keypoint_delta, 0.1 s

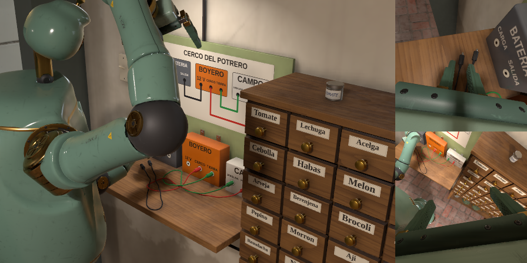R -55 232 1017, 38 73 56, 91 -41 -8, 110. L -198 780 1687, -25 79 56, 92 2 38, 24. Base. Camera 849, 0 37 93, 100 -1 0

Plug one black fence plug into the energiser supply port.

R500500500 L499512509499501500499501500 B500500500
